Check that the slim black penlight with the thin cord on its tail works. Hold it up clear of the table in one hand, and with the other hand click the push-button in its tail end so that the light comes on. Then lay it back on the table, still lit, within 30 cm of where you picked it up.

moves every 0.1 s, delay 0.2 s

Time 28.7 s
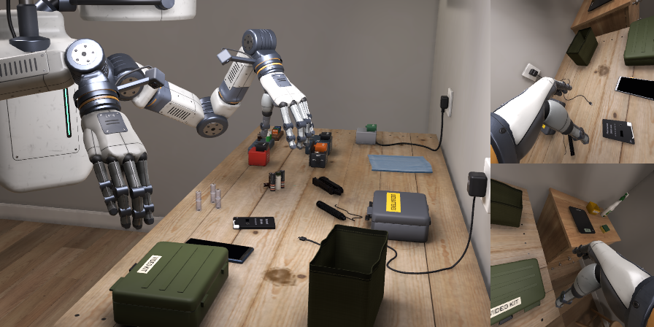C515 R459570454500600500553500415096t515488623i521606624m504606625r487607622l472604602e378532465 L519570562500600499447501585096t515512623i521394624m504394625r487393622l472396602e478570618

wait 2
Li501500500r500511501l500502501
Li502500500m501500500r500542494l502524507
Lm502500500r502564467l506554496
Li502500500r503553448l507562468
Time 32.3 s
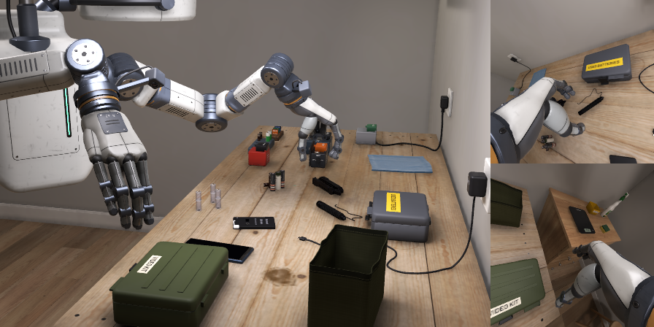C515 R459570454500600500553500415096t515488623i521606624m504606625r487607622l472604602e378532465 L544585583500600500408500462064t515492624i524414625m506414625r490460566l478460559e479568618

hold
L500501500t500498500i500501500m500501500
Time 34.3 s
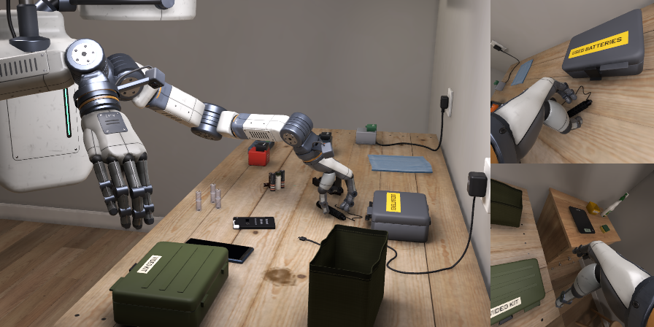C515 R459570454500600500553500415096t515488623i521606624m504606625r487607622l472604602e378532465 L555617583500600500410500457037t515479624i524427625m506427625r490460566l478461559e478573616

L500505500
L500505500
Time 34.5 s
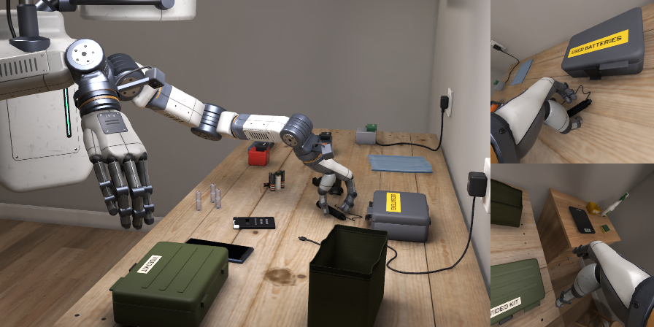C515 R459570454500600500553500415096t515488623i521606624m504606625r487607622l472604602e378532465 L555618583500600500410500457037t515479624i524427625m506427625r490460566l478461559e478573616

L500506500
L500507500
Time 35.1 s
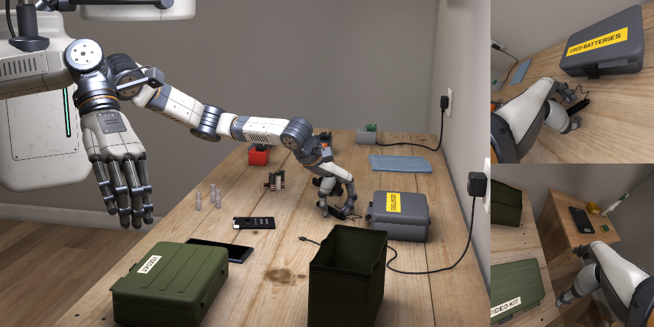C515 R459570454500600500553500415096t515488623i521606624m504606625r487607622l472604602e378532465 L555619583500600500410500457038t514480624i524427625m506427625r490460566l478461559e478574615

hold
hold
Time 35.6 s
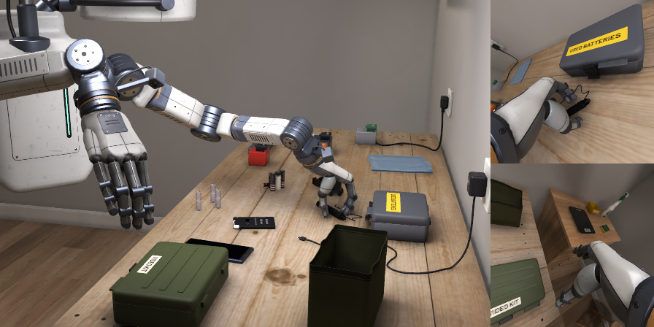C515 R459570454500600500553500415096t515488623i521606624m504606625r487607622l472604602e378532465 L555619583500600500410500457037t515480624i524427625m506427625r490460566l478461559e478574615

Lt500496500i500505500m500505500
L500501501t500496500i500505500m500505500
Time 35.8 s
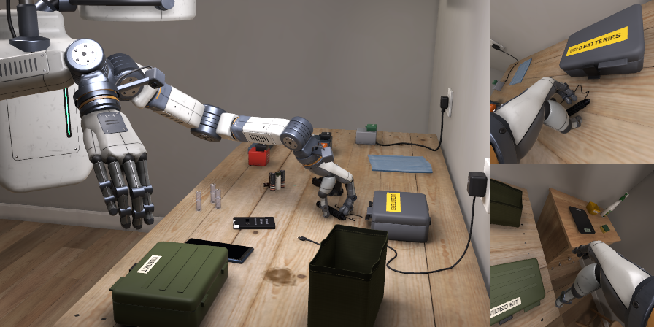C515 R459570454500600500553500415096t515488623i521606624m504606625r487607622l472604602e378532465 L555619583500600500410500457031t515477624i524430625m506430625r490460566l478461559e478574615

Lt500496500i500505500m500505500
Lt500495500i500505500m500505500
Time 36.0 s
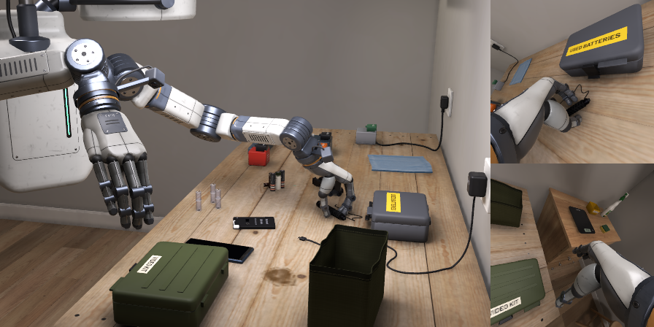C515 R459570454500600500553500415096t515488623i521606624m504606625r487607622l472604602e378532465 L554619583501600500410500457027t515475624i524433625m506433625r490460566l478461559e478574615

Lt500495500i500505500m500505500
Lt500495500i500505500m500505500
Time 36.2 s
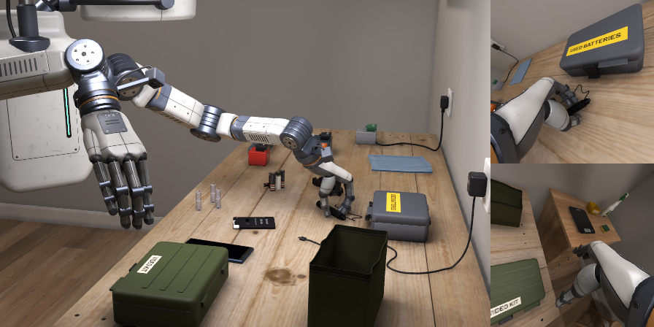C515 R459570454500600500553500415096t515488623i521606624m504606625r487607622l472604602e378532465 L555619583500600500410500457022t515474625i524436625m506436625r490460566l478461559e478574615

Lt500494500i500506500m500505500
Lt500498500i500506500m500500499
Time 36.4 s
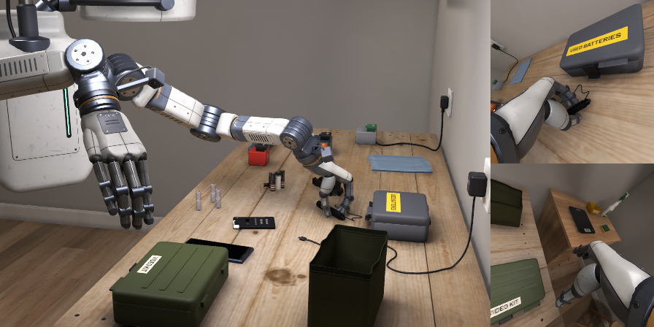C515 R459570454500600500553500415096t515488623i521606624m504606625r487607622l472604602e378532465 L555619583500600500410500457018t515472625i524439626m506439625r490460566l478461559e478574615

Lt500494498i500502499m500503499
Lt501484495i498506497m499507497r500499498l501499499
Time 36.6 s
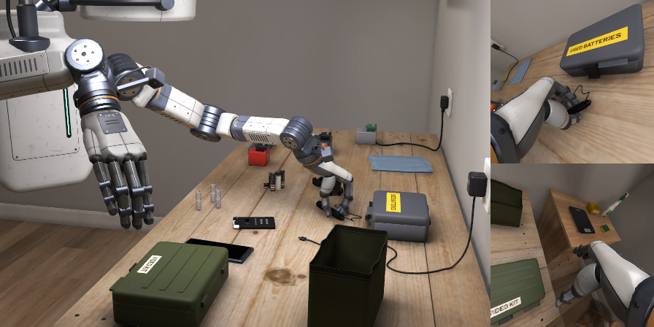C515 R459570454500600500553500415096t515488623i521606624m504606625r487607622l472604602e378532465 L555619583500600500410500457015t515471625i524441626m506441626r490460566l478461559e478574615

Lt502474490i497510495m499511495r500500497l501499497
Lt503472489i497512495m499512494
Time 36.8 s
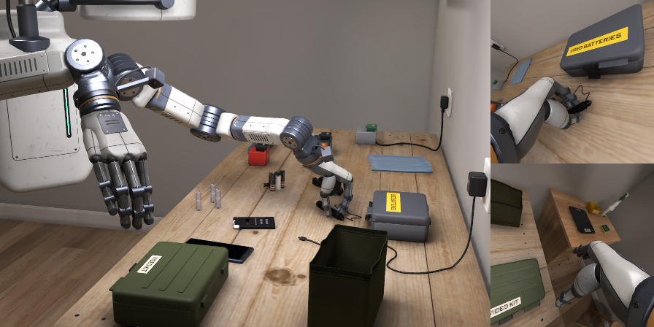C515 R459570454500600500553500415096t515488623i521606624m504606625r487607622l472604602e378532465 L555619583500600500410500457014t515471625i524443626m506441625r490460566l478461559e478574615

Lt503473490r500500497
L500502500i498512495r500500497l501500498
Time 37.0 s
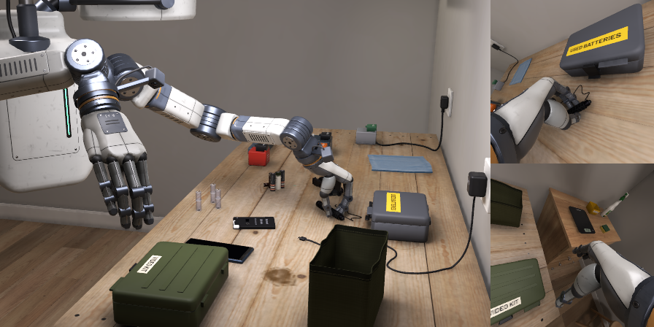C515 R459570454500600500553500415096t515488623i521606624m504606625r487607622l472604602e378532465 L555619583500600500410500457012t515469624i523443625m506442625r490459564l479461558e478574615

Ll501499498
Lr500500497l500499498
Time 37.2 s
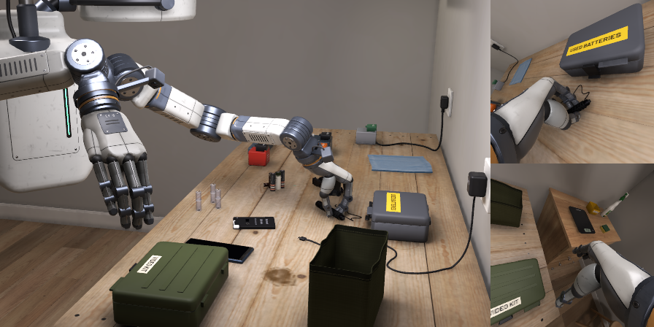C515 R459570454500600500553500415096t515488623i521606624m504606625r487607622l472604602e378532465 L555619583500600500410500457011t515469624i523443625m506442625r490460563l479460556e478574615

Ll500500498
hold
Lr500499497l500499498
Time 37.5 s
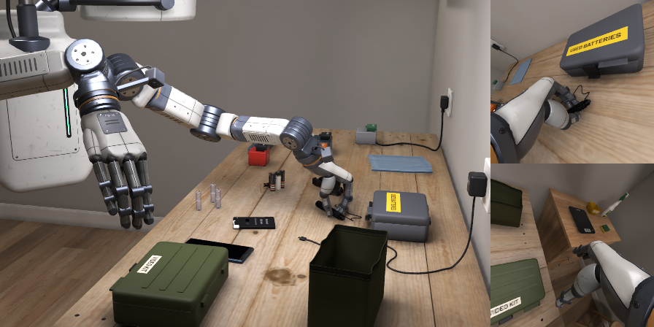C515 R459570454500600500553500415096t515488623i521606624m504606625r487607622l472604602e378532465 L555619583501600500410500457011t515469624i523443625m506442625r490460560l479460554e478574615

hold
Rt504502501i500502499
Rt531521502i501510496m500507499r500502499
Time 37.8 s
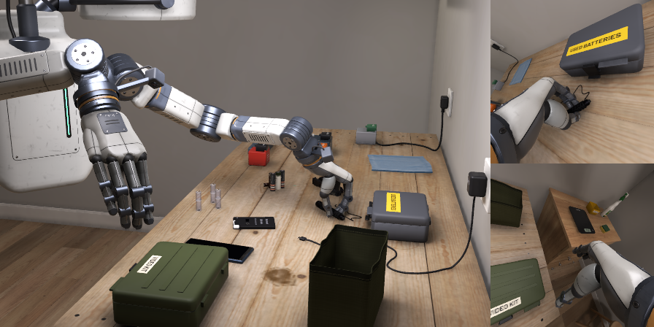C515 R459570454500600500553500415096t515488623i521606624m504606625r487607622l472604602e378532465 L555619583501600500410500457011t515469624i523443625m506442625r490460559l479460553e478574615

Rt556551491i503526485m500518496r499512496l498504498 Lt502474490r499499499l500499499
Rt556579471i505534477m500532489r497520491l494509493
